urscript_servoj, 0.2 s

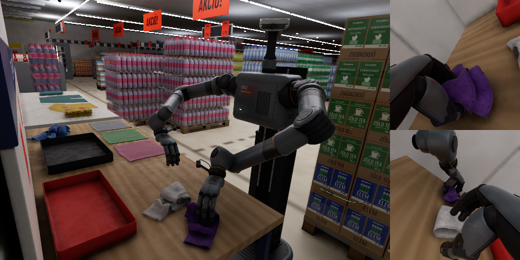R joints 34 70 -47 111 117 -41 -58, 507 -126 102, 7 33 -94, 18 92 34, 50, tips 17 13 123, 27 80 125, 6 80 125, -16 80 121. L joints 69 48 -109 109 18 -87 136, 558 158 25, 23 16 -96, -81 -52 -28, 29, tips 17 -28 122, 26 -73 124, 6 -75 124, -15 -72 121. Torso joints 675. Base. Camera 1026 654 537, -61 -74 -29, -78 63 4
servoj([0.5926, 1.2180, -0.8189, 1.9452, 2.0425, -0.7178, -1.0077]) # right
rq_move(122) # right
set_thumb([0.017, 0.013, 0.123]) # right
set_index([0.027, 0.080, 0.125]) # right
set_middle([0.006, 0.080, 0.125]) # right
set_ring([-0.016, 0.080, 0.121]) # right
servoj([1.1962, 0.8390, -1.9016, 1.9035, 0.3088, -1.5167, 2.3730]) # left
rq_move(177) # left
set_thumb([0.017, -0.028, 0.122]) # left
set_index([0.026, -0.073, 0.124]) # left
set_middle([0.006, -0.075, 0.124]) # left
set_ring([-0.015, -0.072, 0.121]) # left
set_torso([0.675])
set_base([0.000, 0.000, 0.0000])

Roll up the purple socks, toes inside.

rq_move(121) # right
set_index([0.026, 0.080, 0.125]) # right
set_ring([-0.015, 0.080, 0.121]) # right
servoj([1.1923, 0.8363, -1.9053, 1.8992, 0.2949, -1.5212, 2.3819]) # left
rq_move(195) # left
set_thumb([0.017, -0.032, 0.122]) # left
set_index([0.026, -0.069, 0.124]) # left
set_middle([0.006, -0.072, 0.124]) # left
set_ring([-0.015, -0.069, 0.121]) # left
